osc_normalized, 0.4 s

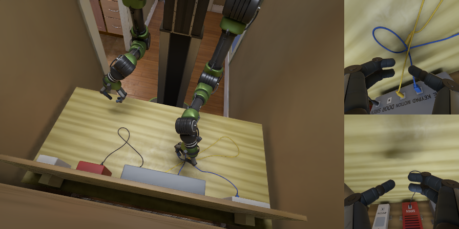R 343 -281 147, 24 1 -97, -1 100 0, 24, tips 0 -21 130, 12 20 130, -12 20 131. L 556 142 76, 9 -9 -99, 64 77 -1, 24, tips 0 21 129, 12 -20 131, -12 -20 131. Base. Camera 828 41 955, -50 0 -87, -17 98 10

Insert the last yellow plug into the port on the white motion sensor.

[0.000, 0.002, 0.001, 0.000, 0.000, 0.000, 0.62, 0.000, 0.000, 0.000, 0.000, 0.000, 0.000, 0.000, 0.000, 0.000, -0.108, 0.141, -0.176, 0.001, 0.000, -0.304, 0.61, 0.000, 0.000, 0.000, 0.000, 0.000, 0.000, 0.000, 0.000, 0.000, 0.000, 0.000, 0.000]
